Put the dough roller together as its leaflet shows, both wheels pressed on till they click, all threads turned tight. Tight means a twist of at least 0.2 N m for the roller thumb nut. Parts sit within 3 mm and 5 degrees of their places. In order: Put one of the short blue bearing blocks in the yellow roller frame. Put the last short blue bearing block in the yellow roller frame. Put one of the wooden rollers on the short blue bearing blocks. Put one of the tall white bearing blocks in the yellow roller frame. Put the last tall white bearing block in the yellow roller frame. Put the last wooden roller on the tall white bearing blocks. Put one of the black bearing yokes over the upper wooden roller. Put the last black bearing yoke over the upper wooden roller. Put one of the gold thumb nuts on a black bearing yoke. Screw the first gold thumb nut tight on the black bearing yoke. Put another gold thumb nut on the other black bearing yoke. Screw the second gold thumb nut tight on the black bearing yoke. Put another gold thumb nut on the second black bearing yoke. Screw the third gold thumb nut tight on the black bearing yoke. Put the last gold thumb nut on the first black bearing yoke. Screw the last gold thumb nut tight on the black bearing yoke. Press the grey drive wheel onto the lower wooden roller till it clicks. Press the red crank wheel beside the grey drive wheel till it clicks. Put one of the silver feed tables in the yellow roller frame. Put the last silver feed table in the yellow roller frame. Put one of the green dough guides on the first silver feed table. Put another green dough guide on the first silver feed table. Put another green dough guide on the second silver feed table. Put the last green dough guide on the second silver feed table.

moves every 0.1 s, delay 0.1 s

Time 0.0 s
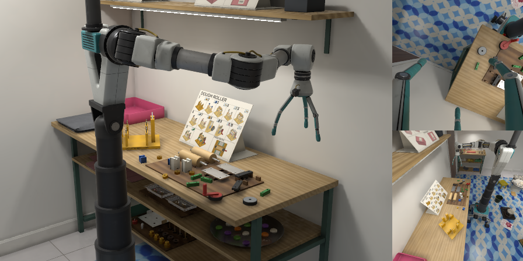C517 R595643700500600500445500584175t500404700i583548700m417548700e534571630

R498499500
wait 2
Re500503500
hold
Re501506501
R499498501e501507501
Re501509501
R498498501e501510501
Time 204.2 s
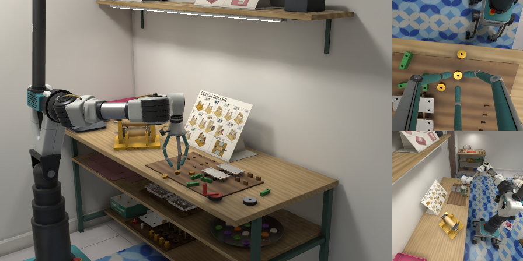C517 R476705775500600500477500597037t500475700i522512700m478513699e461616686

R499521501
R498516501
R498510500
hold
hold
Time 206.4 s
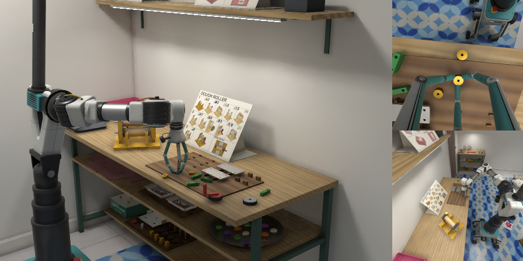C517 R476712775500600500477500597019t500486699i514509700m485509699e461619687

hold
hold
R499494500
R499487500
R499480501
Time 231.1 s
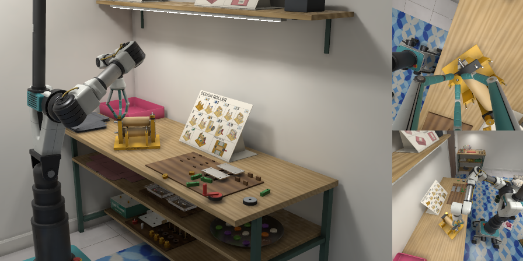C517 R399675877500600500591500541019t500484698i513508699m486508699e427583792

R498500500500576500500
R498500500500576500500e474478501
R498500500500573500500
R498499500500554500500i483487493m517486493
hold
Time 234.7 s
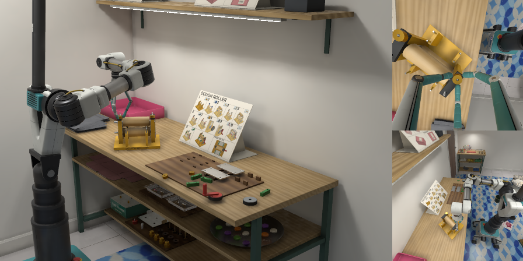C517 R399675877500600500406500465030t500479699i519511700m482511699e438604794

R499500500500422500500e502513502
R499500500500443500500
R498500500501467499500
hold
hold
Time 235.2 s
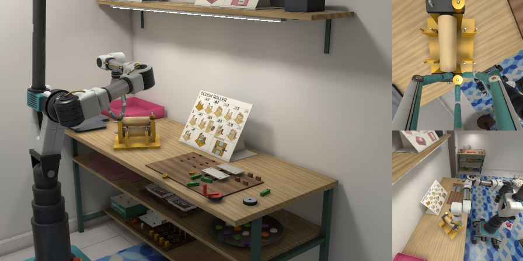C517 R399675877500600500461500408030t500479699i519511700m482511699e438608794

R499499500500498500500
hold
hold
hold
R498501500500501500500t500502500i497499500m502498500
R499501500500503500500t500504500i495498500m504497500
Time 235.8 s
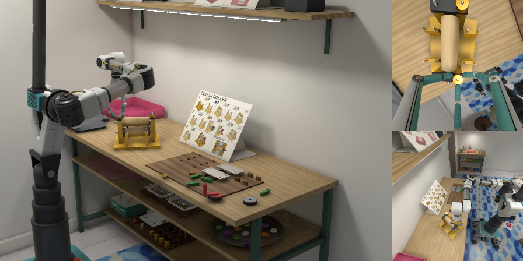C517 R399675877500600500464500407030t500479699i519511700m482511699e439608794

R499501500500504500500t500504500i495498500
R499500500500505500500t500504500i495497500m504498500
R498500500500509500500t500499500i499500499m505498500
R498500500500516500500t500504499i493496498m506497498
R498500500500534500500t500509497i487493495m511493495
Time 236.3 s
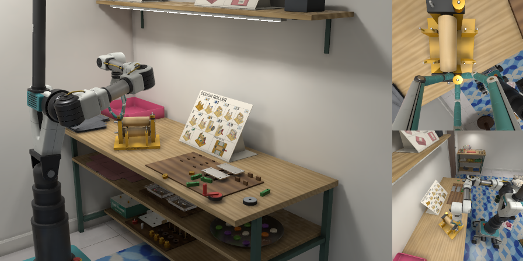C517 R399675877500600500458500409023t500482700i516509700m485509700e439608794

R499500500500552500500t500511496i484492494m513492494e498492500
R499500500500565500500t500510497
R498500500500572500500t500509497i485494495
R498499500500575500500e496486499
R498499500500576500500
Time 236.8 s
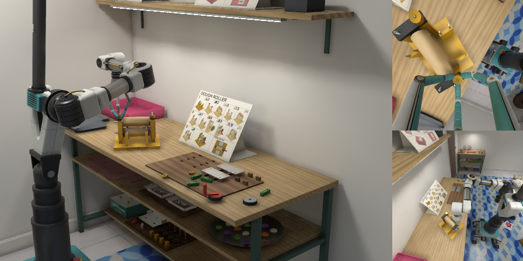C517 R399675877500600500411500454020t500484699i515507699m487508699e438605794

R498499500500576500500i484494494m513491494
R498500500500576500500t500511497i481493494m515490494e494485500
R499500500500576500500t500510497i484495495m513491495
R499499500500576500500t500511497i482494494m515491494e493483500
R499499500500576500500t500510497i484495495m514492495
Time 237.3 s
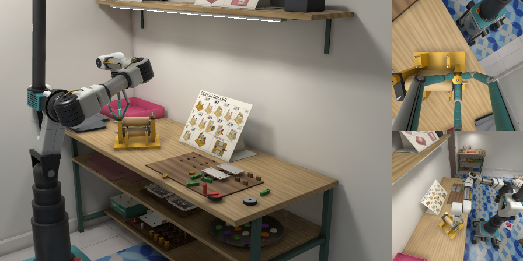C517 R399675877500600500415500552020t500483699i515507699m486508699e436599793

R499499500500576500500t500511497i483493494m516491494e491481499
R499499500500577500500t500513496i481492493m518489493
R499499500500577500500i479492492m519489492
R498499500500577500500e490482499
R499500500500576500500e488480499
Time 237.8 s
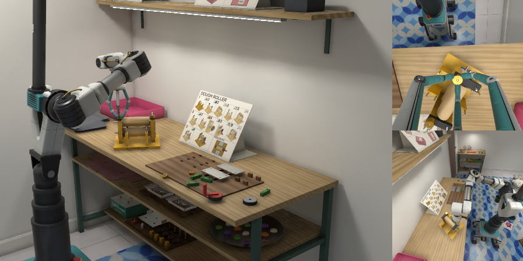C517 R399675877500600500501500600019t500484699i514508699m486508699e433592793

R498499500500576500500
R498500500500576500500e484478500
R499499500500576500500
R499499500500576500500
R499500500500576500500e480478500
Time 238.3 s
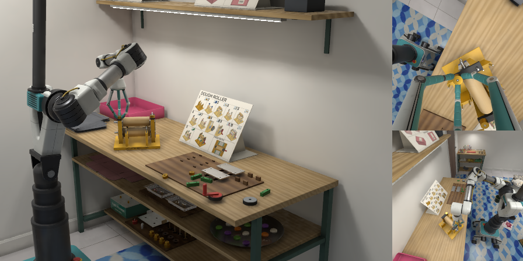C517 R399675877500600500586500550019t500484699i514508699m486508699e428584792

R499500500500576499500t500510497i482493494m516490494
R499499500500576499500t500508498i485495495m512492496
R498499499500573499500i484495494m514491494e475479501
R499499499500554500500t500510496i481493493m517490493
Rt500508498i484495495m514492495
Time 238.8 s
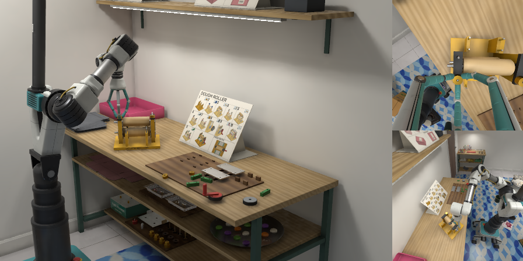C517 R399675877500600500588500453020t500484699i514508699m486508699e419575792

hold
Rt500509497i482494494m515491494
Rt500511496i480493493m517490493
Rt500513495i478492491m519489492
Rt500510497i483494494m515492494
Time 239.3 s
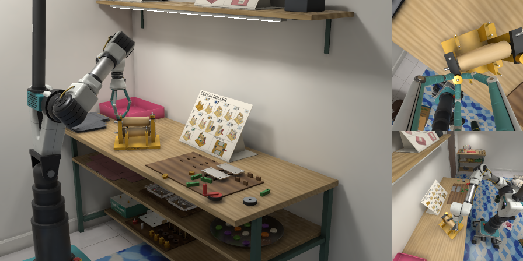C517 R399675877500600500572500431019t500484698i514508699m486509699e417572792

Rt500503499i494498498m505497498
R498499499500498500500t500499500i501500500m499500500
R498499499500495500500t500498500i501501500m499501500
R499499500500492500500t500498500i501501500m498501500
R499499500500483500500t500498500i501501500m498501500
R499500500500473500500t500498500i502501500m498501500
R499500499500455500500i502501500m498501500e516514500
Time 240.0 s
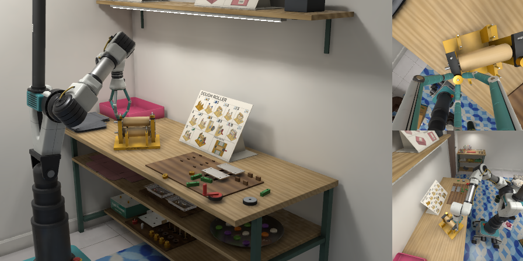C517 R398675877500600500578500437025t500481699i517510700m484510699e418573792

R499500499501439500500t500499501m498501500
R499499500501427500500t500499501e522522500
R499500500500422500500t500499501m499500500
R499500500500420500500t500499500e521527502
R499500500500419500500
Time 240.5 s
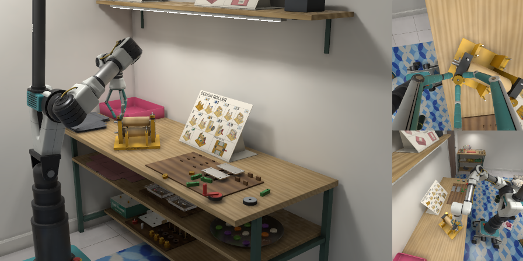C517 R398675877500600500599500510030t500479700i519511700m481511700e425580792

R499499500500419500500e516524502
R499500500500419500500
R499500500500419500500
R499500500500419500500e513524501
R499500500500419500500
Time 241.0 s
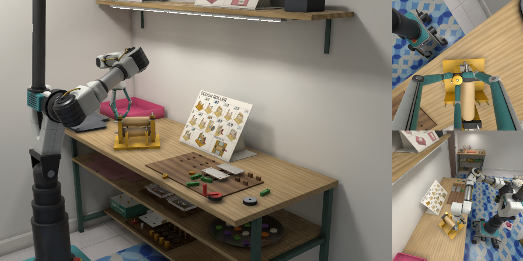C517 R399675877500600500536500593030t500479700i519511700m481511700e432590792

R499500500500419500500e508520503
R499500500500419500500
R499500500500419500500e507519502
R498500500500419500500
R499500500500419499500e504517503
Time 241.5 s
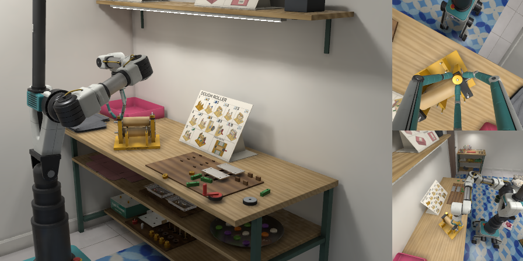C517 R399675877499600500433500574030t500479700i519511700m481511700e436598793

R498500500500418499500
R499499500500418500500e504517502
R498500500500418500500
R499500500500419500500e503515502
R499500500500419500500
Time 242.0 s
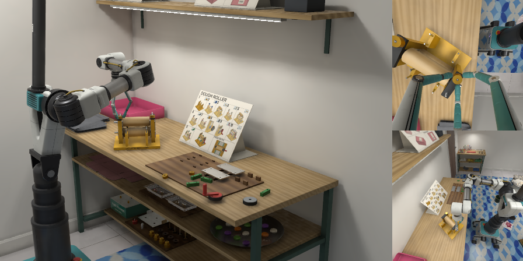C517 R399675877500600500404500474030t500479700i519511700m481511700e438605794

R499499500500423500500e502511501
R498500500500443500500
hold
hold
hold
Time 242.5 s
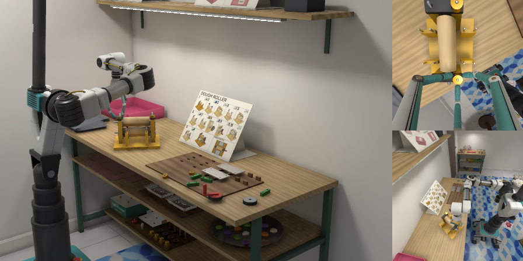C517 R399675877500600500460500408030t500479700i519511700m481511700e438609795

hold
R499500500500499500500
hold
hold
hold
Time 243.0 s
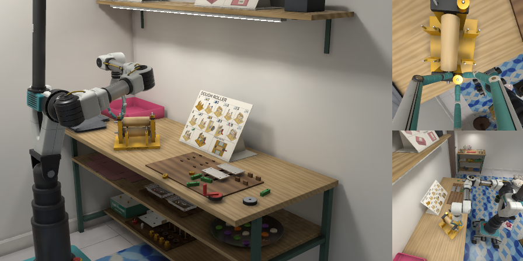C517 R399675877500600500465500406030t500479700i519511700m481511700e438609795

R499500500500501500500t500503500i497498500m502498500
R498500500500503500500t500505500i495497500m504497500
R498500500500504500500t500505500m504497500
R498500500500505500500t500505500i495497500m505498500
R499500500500509499500t500501500i498499500m501500500
R499500500500516499500t500506498i491495497m508496497
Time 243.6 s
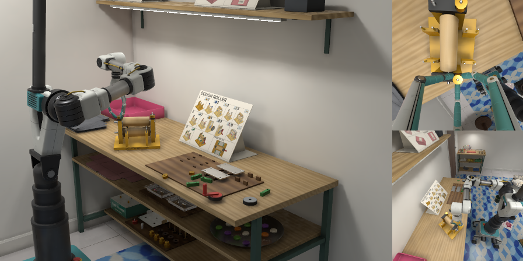C517 R399675877499600500461500408022t500483700i516509700m485509700e438609795

R499500500500533500500t500512495i484491493m514491494
R499500500500552500500t500516494i479489491m519488492e499491498
R499500499500566500500
R498499499500572500500
R498499499500575500500m518490493e498488498
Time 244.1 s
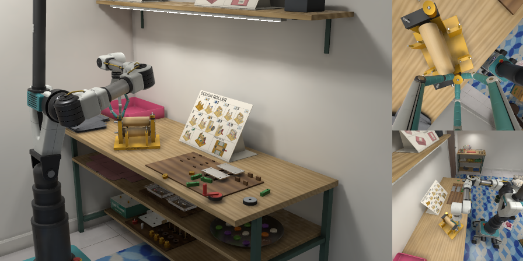C517 R399675877500600500423500436019t500484699i514508700m486508699e438607794

R498499500500576500500
R498499500500576500500e495484499
R498499500500576500500
R498499500500576500500
R498499500500576500500e494485499
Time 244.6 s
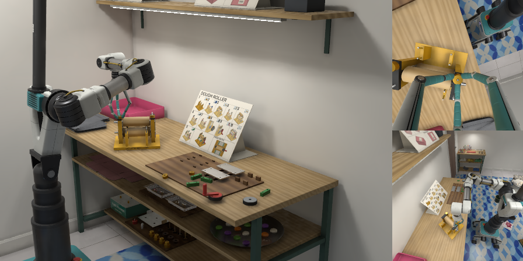C517 R399675877500600500405500532019t500484699i514508700m486507699e437601793

R498499500500576500500
R498499500500576500500e492481499
R498499500500576500500
R498499500500576500500
R498499500500577500500e489480499
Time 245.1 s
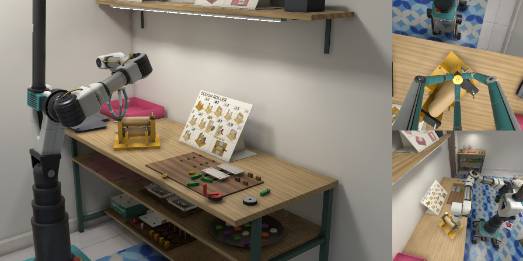C517 R399675877500600500479500598019t500484699i514508700m486507699e435594793

R498499500500577500500
R498499501500576500500
R498499501500576500500e485479500
R498499501500576500500
R498499500500576500500
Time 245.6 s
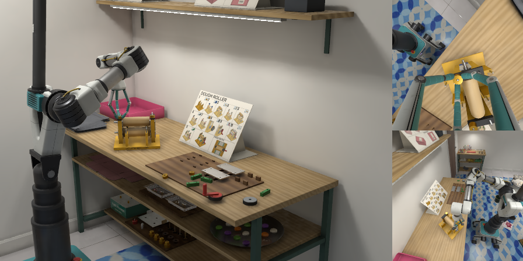C517 R399675877500600500573500568019t500484699i514508699m486508699e430587792

R498499500500576500500e481478501
R499499500500576500500
R499499500500577499500e475476501
R499499500500573500500
R499499501500554500500
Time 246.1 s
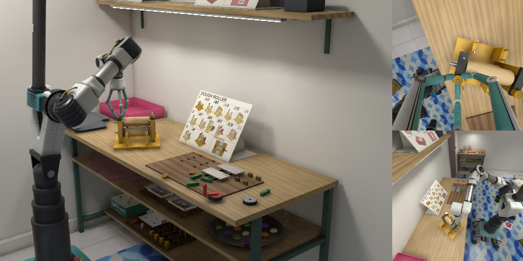C517 R398675877500600500596500472019t500485699i515508700m486508699e423577792

hold
hold
R499499500
hold
hold
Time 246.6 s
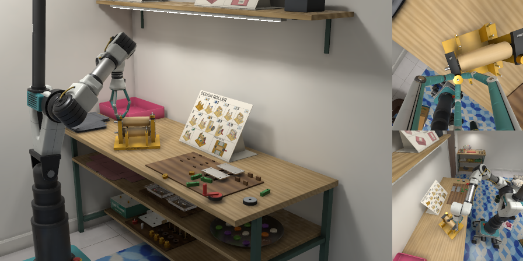C517 R398675877499600500573500432019t500485699i515508700m487509699e418574792

Rt500510497i484492494m513491495
R499498500500498500500t500503499i494497498m504497498
R499498500500495500500t500499500i501500500m499500500
R499499500500492500500t500499500i501501500m499501500
R499499500500484500500t500498500i502501500m499501500e504505501
R499499500500474499500t500498500i502501500m499501500
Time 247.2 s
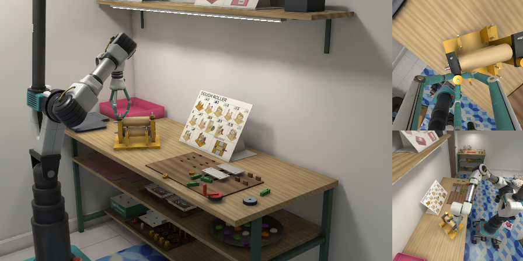C517 R398675877499600500577500436023t500483699i516509700m484510699e419574792

R499500500500460499500t500497500i502501500m498502500
R499500500500448500500t500499500i502501500e517517501
R499500499500440500500
R499500499500436500500t500499500i501501500m499500500
R498500499500435500500e518522501
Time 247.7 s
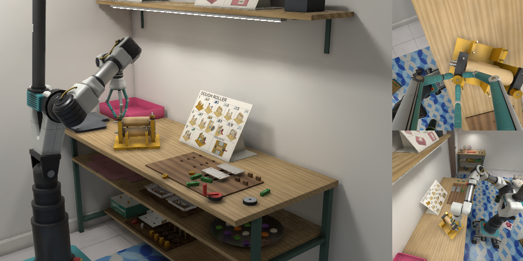C517 R398675877500600500600500491029t500480699i519510700m482511700e423578792

R499500500500435500500
R499500500500435500500t500499501
R499500500500435500500e514521501
R499500500500434500500t500499500
R499499500500438500500
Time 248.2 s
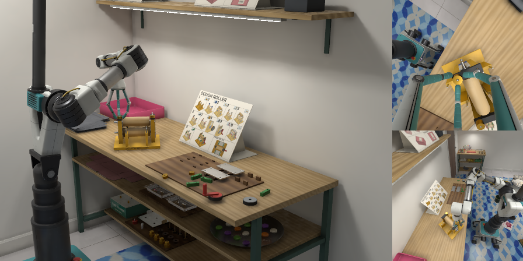C517 R399675877500600500570500572031t500478700i519511700m482511700e430587792

R498500500500454500500
hold
hold
R499500500500496499500
R499500500
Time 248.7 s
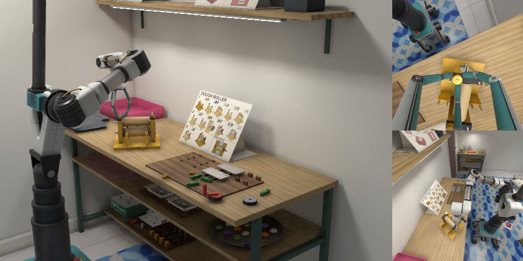C517 R398675877500600500528500596031t500478699i519511700m482511700e433592792

hold
R499500500500500500500t500502500i496498500m502498500
Rt500504500i495497500m504497500
Rt500504500i495497500m504497500
Rt500504500i495497499m504497500
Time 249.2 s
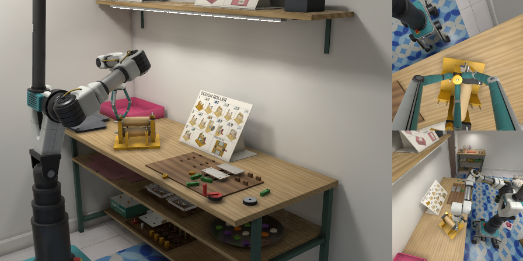C517 R399675877500600500527500596024t500481699i516509700m484509700e433592793

Rt500505500i499500499m505497500
R498500499500501500500t500505498i491495497m508496497
Rt500515494i478488491m521488491
R498500500t500519492i472484487m526485487e498498501
R499500500500502500500i473485488
R499500500500504500500
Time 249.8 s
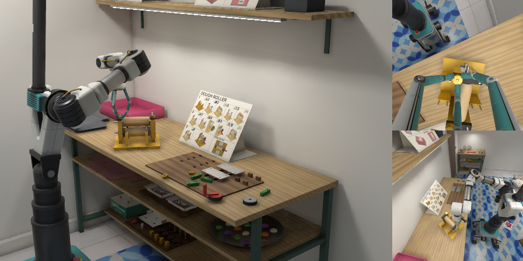C517 R399675877500600500528500596019t500484698i514507699m486508699e433592792

R499499500500506500500i474487489
R499499500500511500500m525484488
R498499500500517500500
R498499500500527500500i472489489
R498499500500536500500t500520492i468488486m527481486e492489501
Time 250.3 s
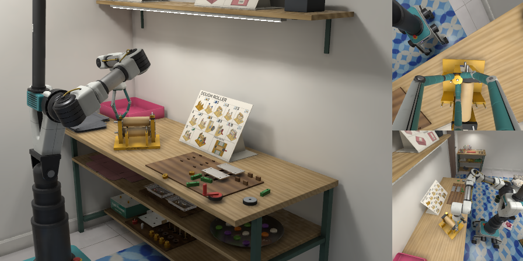C517 R399675877500600500541500591019t500484698i515506699m487509699e433590792

R498499500500544500500t500523491i465486484m530478484
R498499500500549500500t500525490i461485481m533476481
R499499500500553500500m533475481
R499499500500553500500i460487481m532474481e488485501
R498499501500547500500i459489482m530472482
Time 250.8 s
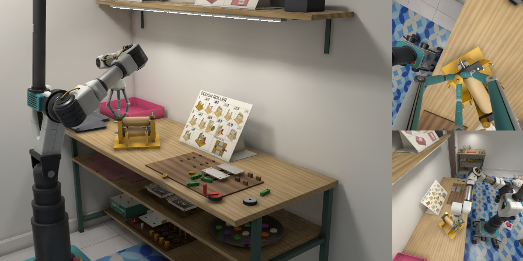C517 R399675877500600500586500551018t500485698i516503699m490511699e430586792

R498499501500539500500i457491481m528470482
R499499501500531500500i456493481m526468482
R499499501500524500500i456495482m526466482
R499499501500517500500m524465482
R499499501500512500500
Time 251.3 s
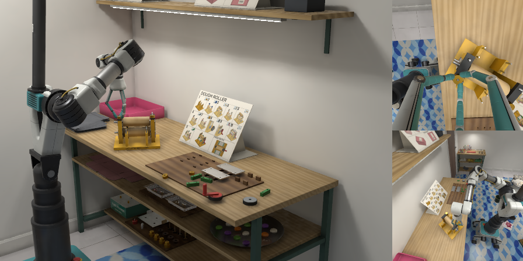C517 R399675877500600500600500507018t500485698i516503699m492513698e426581792

R499499501500508499500t501525490i456495481m523463481
R498499501500506499500
Rt501525490i455497481m522462481
hold
Rt501525490m521460481
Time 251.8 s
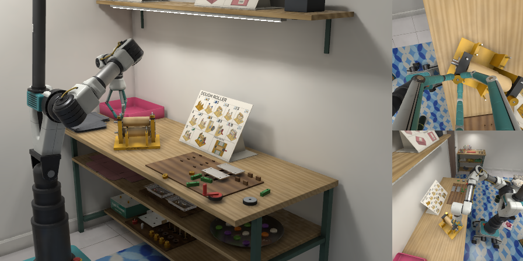C517 R399675877500600500600500497018t500484698i514507699m492512698e425580792

hold
Rt501526491i458492482m521460481
Rt501526491i459492482m521460481
Rt501520493i468493487m521472486
Rt500507498i489498497m506490497
R498498501t500500499i501500500m499500500
Rt500499500i501501500m498500500
